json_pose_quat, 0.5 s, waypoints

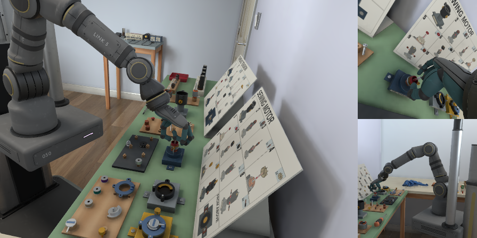R 535 121 53, 0 0 -100, 99 15 0, 15, tips 14 20 91, 14 59 92, 5 37 61. Base. Camera 813 -361 411, -44 78 -45, 84 53 9
{"arm": {"position": [0.535, 0.121, 0.053], "rotation": [0.001, 0.651, 0.759, -0.003], "gripper": 0.015, "thumb": [0.014, 0.020, 0.091], "index": [0.014, 0.059, 0.092], "middle": [0.005, 0.037, 0.061]}, "base": [0.000, 0.000, 0.000]}

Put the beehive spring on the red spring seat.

{"arm": {"position": [0.481, 0.107, 0.077], "rotation": [-0.002, 0.503, 0.864, -0.001], "middle": [0.005, 0.037, 0.062]}}
